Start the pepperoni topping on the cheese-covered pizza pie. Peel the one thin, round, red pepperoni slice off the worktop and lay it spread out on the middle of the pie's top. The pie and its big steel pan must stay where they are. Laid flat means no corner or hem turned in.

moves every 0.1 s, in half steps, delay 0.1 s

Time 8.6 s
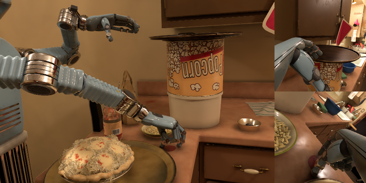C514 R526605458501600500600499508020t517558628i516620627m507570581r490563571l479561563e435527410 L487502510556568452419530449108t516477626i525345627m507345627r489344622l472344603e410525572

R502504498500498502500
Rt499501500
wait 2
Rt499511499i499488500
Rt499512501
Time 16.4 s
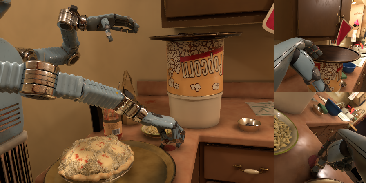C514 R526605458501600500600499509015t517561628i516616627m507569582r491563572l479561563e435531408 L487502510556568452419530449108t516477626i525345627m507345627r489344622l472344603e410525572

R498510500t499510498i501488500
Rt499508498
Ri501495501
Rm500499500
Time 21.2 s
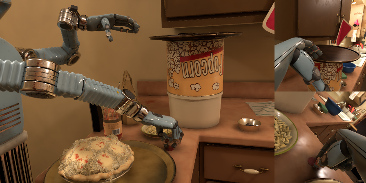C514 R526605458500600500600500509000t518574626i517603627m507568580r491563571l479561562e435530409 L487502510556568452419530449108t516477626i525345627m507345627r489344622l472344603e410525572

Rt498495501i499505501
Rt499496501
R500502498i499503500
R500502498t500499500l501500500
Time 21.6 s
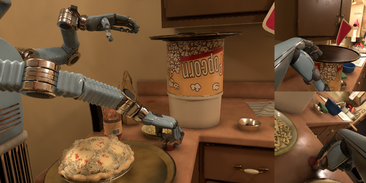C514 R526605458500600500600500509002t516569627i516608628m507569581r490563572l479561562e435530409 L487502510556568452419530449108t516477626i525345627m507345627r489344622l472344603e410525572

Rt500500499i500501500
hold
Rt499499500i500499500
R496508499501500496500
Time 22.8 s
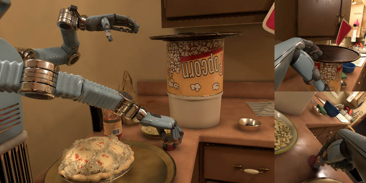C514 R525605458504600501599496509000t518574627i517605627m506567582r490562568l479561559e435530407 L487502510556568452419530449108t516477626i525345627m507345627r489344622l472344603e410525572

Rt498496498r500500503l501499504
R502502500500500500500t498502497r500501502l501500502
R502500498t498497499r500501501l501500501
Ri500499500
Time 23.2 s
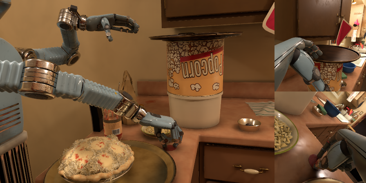C514 R525605458503600501599496510000t516573625i516608627m507569581r491563571l479561562e435530407 L487502510556568452419530449108t516477626i525345627m507345627r489344622l472344603e410526572

Rt500499501
hold
R498502500t501496503i500509500
R498506500t502494500
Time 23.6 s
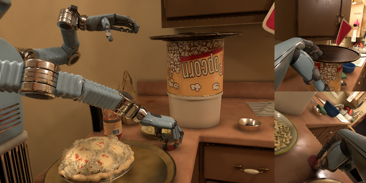C514 R525605458504600501599496509002t516570627i516610628m507569581r491563572l480561563e435530407 L487502510556568452419530449108t516477626i525345627m507345627r489344622l472344603e410525572

R498508500t502496499
R498510500t501492498
Rt501493499
hold
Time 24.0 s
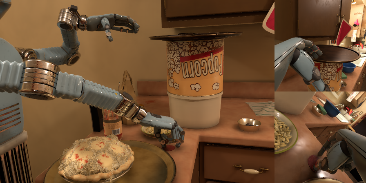C514 R525605458504600501599496509013t518563625i516617627m507569581r491563572l480561563e435530407 L487502510556568452419530449108t516477626i525345627m507345627r489344622l472344603e410525572

Rt500500499
Rt500500499
Rt500502500
R498504500498500500500t498496503
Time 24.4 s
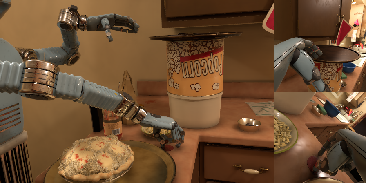C514 R525606458504600501599496509013t518564624i516617627m507569581r491563572l480561563e435530407 L487502510556568452419530449108t516477626i525345627m507345627r489344622l472344603e410525572

Rt498498503
Rt499499499
Rt500502497
R498508500
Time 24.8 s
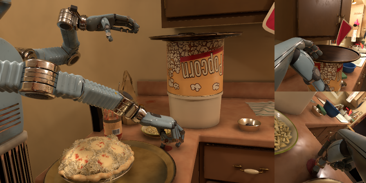C514 R525605458504600500599496509012t517565627i516617627m506570581r491563572l480561563e435530407 L487502510556568452419530449108t516477626i525345627m507345627r489344622l472344603e410526572

hold
Rt499497499
Rt499495499
Rt499494499
Rt499493499
Rt498492499
R500506498500500502500t498492499
R502508498499500506500t498491499
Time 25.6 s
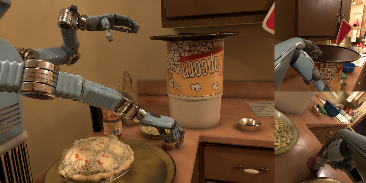C514 R525605458504600500599496509011t517566626i516617627m506570581r491563572l480561563e435530408 L487502510556568452419530449108t516477626i525345627m507345627r489344622l472344603e410525572

R502508498499500506500t498490499
R500508500499500504500t498490499
Rt498490499
hold
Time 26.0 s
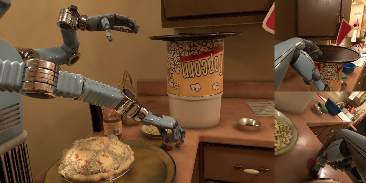C514 R526605458500600500600500509013t516563627i516616627m506569581r491563572l480561563e435530409 L487502510556568452419530449108t516477626i525345627m507345627r489344622l472344603e410525572

hold
Rt499505501i500489500
R498510500t500511500i500492500
Rt500505501i500498500m501500499r500500499l501500499
Rt500506498i501496500m501499496r500499496l501500496
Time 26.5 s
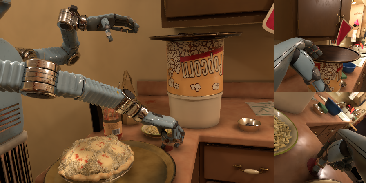C514 R526605458500600500600500509005t517567628i516609627m506569582r491563572l480561563e435530409 L486502510556568452419530449108t516477626i525345627m507345627r489344622l472344603e410525572

Rt500504498
R500510500r500500496l501500496
Rt499503500i500497500m500499496r499500496l501500497
Rm500499496r499500496l500500497
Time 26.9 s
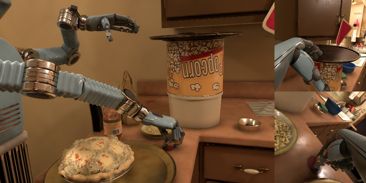C514 R526605458500600500600500509002t517570626i517607627m507569580r491562567l480561558e435530409 L487502510556568452419530449108t516477626i525345627m507345627r489344622l472344603e410525572

Rt499503501r499500496l500500497
Ri500498500m501499496l500501497
Ri500498500m501499496r500501498
Rt498502498i500494500m501499496r500502498
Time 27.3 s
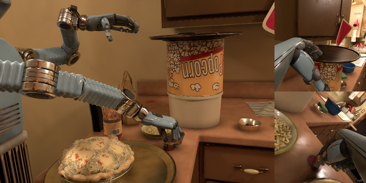C514 R526605458500600500600500509000t519576627i517605627m506566580r491562563l479562554e435530409 L486502510556568452419530449108t516477626i525345627m507345627r489344622l472344603e410525572

Ri500495500m501499496
Rt497500499i500498500m501500497r499501501l501499501
Rm501502498r500500503l501499502
Rt497498501m501503499r500500504l501499503
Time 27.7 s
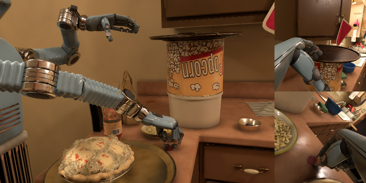C514 R526605458500600500600500509000t519578625i517601626m506564579r491563563l479561555e435530409 L487502510556568452419530449108t516477626i525345627m507345627r489344622l472344603e410526572

Rr500500503l501500503
R498508502500500498500i500501501m501503499r500500503l501500503
R496506499501500494500t497497501m501503499r500500503l501500503
R494506499501500492500
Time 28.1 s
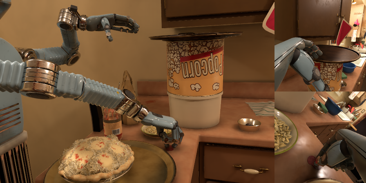C514 R526605458502600500600498509000t519579625i517602627m506565579r491563567l479561559e435530408 L487502510556568452419530449108t516477626i525345627m507345627r489344622l472344603e410525572

R494506499502500490500m501503500r499500502
R496506499501500492500l501500501
R496506499501500496500
Rr500500501l501500501
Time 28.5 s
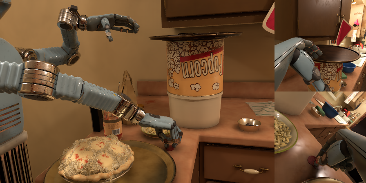C514 R525605458508600501599492509000t519579626i517603627m506566580r490563569l479561561e435531406 L487502510556568452419530449108t516477626i525345627m507345627r489344622l472344603e410525572

hold
Rm501502500
R498506500500500498500
R496506499499500492500
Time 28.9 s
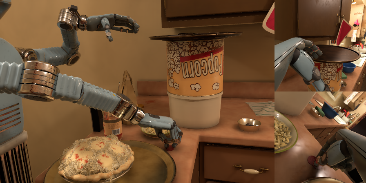C514 R525605458509600501599491509000t519579626i517603627m506566580r491563570l479561561e435531406 L487502510556568452419530449108t516477626i525345627m507345627r489344622l472344603e410525572

R496506501500500490500e497508493
R496506499501500494500r500500501
R498506500
hold
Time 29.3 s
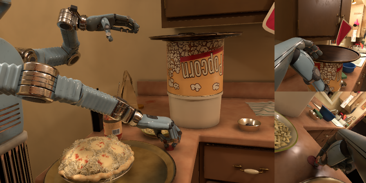C514 R525605458513599501599487509000t519579626i517603627m506566580r491563570l479561561e434532404 L487502510556568452419530449108t516477626i525345627m507345627r489344622l472344603e410525572

hold
R502510498498500514500
R506510499498500526500
R504508501499500518500m501502501
hold
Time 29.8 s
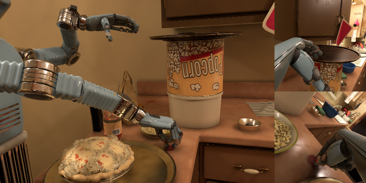C514 R526605458502600500600498509000t519579626i517603627m506566580r491563570l479561561e435530408 L487502510556567452419530449108t516477626i525345627m507345627r489344622l472344603e410525572

hold
hold
R500508502499498504500
hold
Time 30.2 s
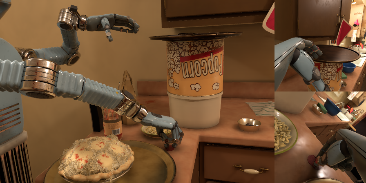C514 R526605458501600500600499509000t519578626i517603627m506566580r491563570l479561561e435530409 L487502510556568452419530449108t516477626i525345627m507345627r489344622l472344603e410525572

R498508502500500502500
hold
hold
R498510502t497499500i500498500m501502499r500500499
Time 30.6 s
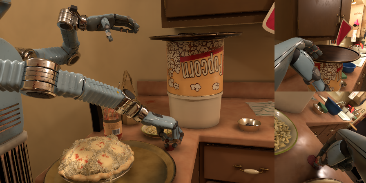C514 R526605458500600500600500509000t519578626i517602626m506566580r491563570l479561561e435530409 L487502510556568452419530449108t516477626i525345627m507345627r489344622l472344603e410525572

Rt497501499i500495499m501501498r500500496l501500497
R498512500t497502499i500494500m501499496
R498512500m501499496r500500496l501500496
Rt497501500m501499496r500500496l501500497
Rt497502500i500497500m501499496l501500497
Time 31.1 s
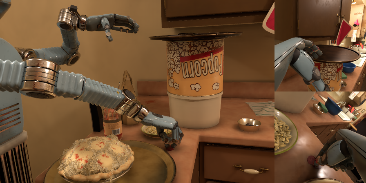C514 R526605458500600500600500509000t519579625i517598626m506565579r491563565l479561557e435530409 L487502510556568452419530449108t516477626i525345627m507345627r489344622l472344603e410526572

Rr499500496l500500497
Ri500497500m501499496r499500496l500500497
Rm501499496l500500497
Rr500501497l500501497
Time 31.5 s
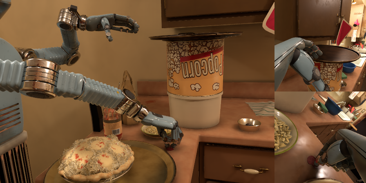C514 R526605458500600500600500509000t519580626i517598626m506565578r491562561l479561553e435530409 L486502510556568452419530449108t516477626i525345627m507345627r489344622l472344603e410526572

Rt497503499m501499497
Rt497501499i500499500m501500498r500500502l501500501
R498510500t497497500i499503501m501501501r500500508l501499505
Rt497495500i499505501m501501502r500500507l501499509
R502510498t497495501i499505501l501499505
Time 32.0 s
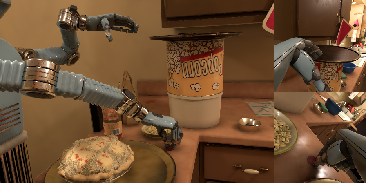C514 R526605458500600500600500509000t519580625i517600626m506565579r491562565l479561556e435530409 L487502510556568452419530449108t516477626i525345627m507345627r489344622l472344603e410525572

R519508483t496495501i499505502m501502501r500500503l501500502
R535510469t495494501l501500502
R528510474r499500503
R510510487t494495501i499503502r499500503l500500502
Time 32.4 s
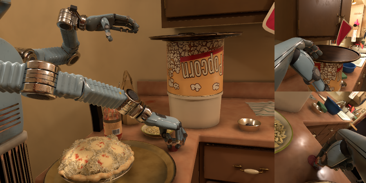C514 R530605454500600500600500509000t519575626i517603627m506566580r491562569l479560561e434532411 L486502510556568452419530449108t516477626i525345627m507345627r489344622l472344603e410525572

Rt495496501m501502501r500501502l501500502
Rt495496500i499503501r500501502l501500501
Rt495497500i499503501
Rt495494502i499510501m501502501
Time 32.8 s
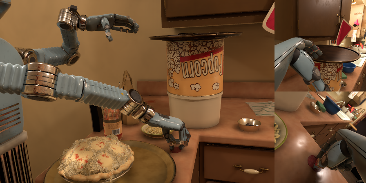C514 R531605454500600500600500509000t516572627i516604627m507567580r491563571l480560563e434532411 L487502510556568452419530449108t516477626i525345627m507345627r489344622l472344603e410525572

R498510498501500496500t496488500i499515500m500502501e500496498
R496510497501500494500t498492498i500514500
Rt499497497i500506499
Rt501500498i501497500
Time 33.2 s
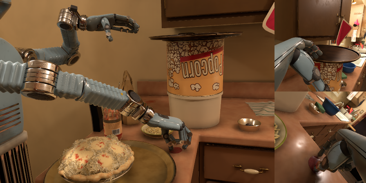C514 R531605454503600500600497509011t514567625i516619627m507569581r491563572l480560563e434531410 L487502510556568452419530449108t516477626i525345627m507345627r489344622l472344603e410525572

Rt501502499i500495500
Rt502501500i500494501
R498506500499500504500t502499501i500494501
R498506500499500508500t501495503
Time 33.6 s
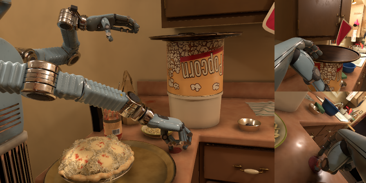C514 R531605453503600501600497509008t515568624i516617627m507569581r491563572l480560563e434531410 L487502510556568452419530449108t516477626i525345627m507345627r489344622l472344603e410525572

R498508500t501498503i501495501
R496510499499500504500t501499500i501496500
Rt500501497i500501499
R498510502
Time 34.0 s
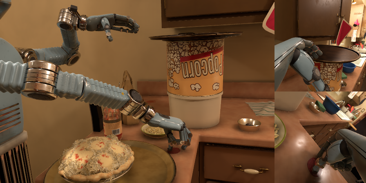C514 R531605453500600500600500509011t517564627i517612627m507570582r491563572l480560563e434531411 L487502510556568452419530449108t516477626i525345627m507345627r489344622l472344603e410526572

hold
Ri500502501
Rt499496499
Rt499502502i500496501
R498508502500500500500t499503500
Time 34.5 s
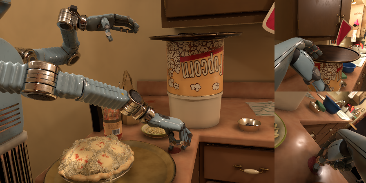C514 R531605453500600500600500509008t517567627i516612627m507570581r491563572l480560563e434532412 L487502510556568452419530449108t516477626i525345627m507345627r489344622l472344603e410526572

Ri500495501
Rt499503501i500499500r500500499
R498510500500498500500t499505501i500497500m500499496r500500497l500500497
Rt499504500r500499496l501500496
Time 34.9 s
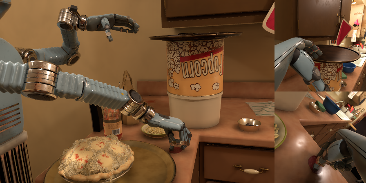C514 R531605454501600500600499509000t518574628i516608627m506568582r491563570l479561561e434531411 L486502510556567452419530449108t516477626i525345627m507345627r489344622l472344603e410526572

Rt499506498i501492500m501499496r500500496
Ri501494500m501499496r500500496l501500497
R500510500t498502499i500496500l500500497
Rt498501499i500498500m501499496r499501498
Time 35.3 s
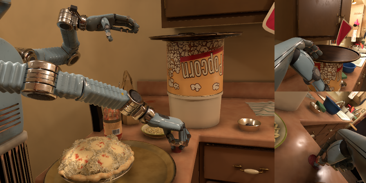C514 R531605453500600500600500509000t518579626i517604627m506566581r491562565l479561557e434531411 L487502510556568452419530449108t516477626i525345627m507345627r489344622l472344603e410525572

R498510500500500498500t498500500m501500497r499501500l501500500
R496508499499500492500r500501501l501500502
R494506499500500484500t498499500i500499500m501501498r500500502
R494506499502500486500m501501498r500500502l501500502
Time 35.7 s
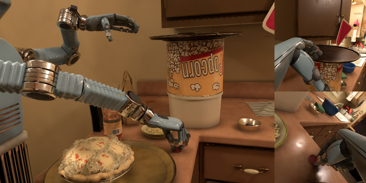C514 R531605453507600500599493509000t519579626i517603627m507566582r491563566l479561558e435531408 L487502510556568452419530449108t516477626i525345627m507345627r489344622l472344603e410525572

R496506499501500494500m501502498r500500502l501500502
Rr500500502
hold
Rl500500501
Rr500500501
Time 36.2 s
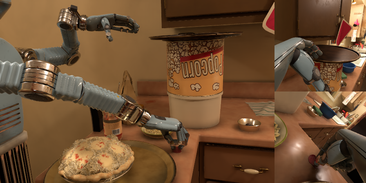C514 R530605453509600501599491509000t519580626i517603627m507567582r491563569l479560561e435531407 L487502510556568452419530449108t516477626i525345627m507345627r489344622l472344603e410525572

Ri499500500m500502499
R498506500499500492500t497496501i499502500l501500501
R494504499500500484500t497491502i499506501r499500501l501500501e498510486
R494504499502500486500t498488502i500508500m501502500r499500502l501500502
Rt498487502i500507500
